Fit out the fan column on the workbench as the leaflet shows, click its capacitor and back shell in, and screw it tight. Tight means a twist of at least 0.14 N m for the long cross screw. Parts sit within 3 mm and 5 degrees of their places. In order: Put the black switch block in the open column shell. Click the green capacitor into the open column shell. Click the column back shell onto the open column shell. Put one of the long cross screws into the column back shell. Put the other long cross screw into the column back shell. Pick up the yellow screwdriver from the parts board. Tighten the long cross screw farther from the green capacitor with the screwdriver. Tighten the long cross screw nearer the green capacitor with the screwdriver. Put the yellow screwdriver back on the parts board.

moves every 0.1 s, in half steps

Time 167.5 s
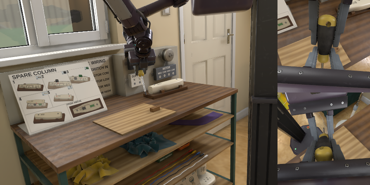C515 R498544536512570430401503485032e558464597 L499550534488575565598500518027e474452435

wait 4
R502498498500500500522
hold
hold
hold
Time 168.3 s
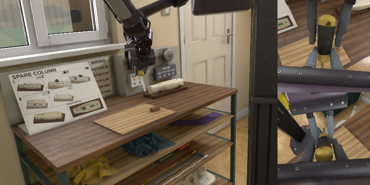C515 R498544536512570430401503486048e558464597 L498550534488575565598500518027e474452435

hold
L502498498
R502494502
R501484512
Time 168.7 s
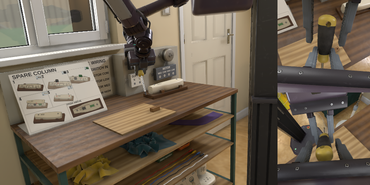C515 R498543537513570430401503485054e558463598 L498550534488575565598500518027e474452435

R497470525
R494458536
R493452543e489468505
R493452544e490458502
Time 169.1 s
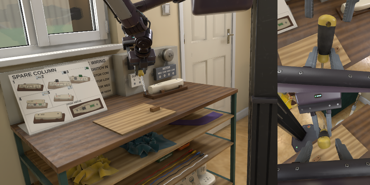C515 R497534546512570430401503486054e559458599 L498550534488575565598500518027e474452435

R494458538e488458501 L501504496499496496500
R496468528e487464499 L500512492495486489500
R497478515e485476499 L499526486493472477500
R501490504 L496544480488458466500
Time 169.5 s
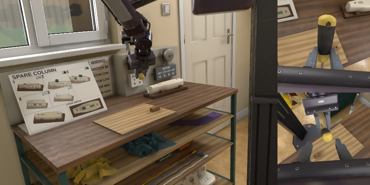C515 R495528552512570430401503486054e559450599 L498555532488579560593488534027e474455434

L495554477485446458500
L497554476482438455500e511552506
L499552476482434457500e515550513
L499548478481430461500
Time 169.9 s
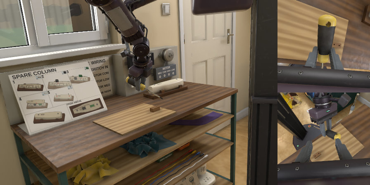C515 R496528552512570430401503486054e559450599 L497567527492590544559469575027e476467435

L499546478480428465500
L497546478479426468500
L498546480477426472500
L497548478478424476500
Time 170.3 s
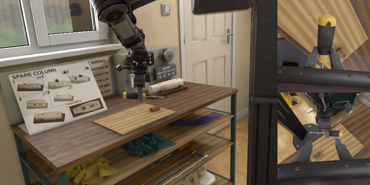C515 R496528552512570430401503486054e559450599 L496578523495597524500476597027e482479439

L499552478477424480500
L499558476476424485500
L499562478479430488500
L498562482482440492500
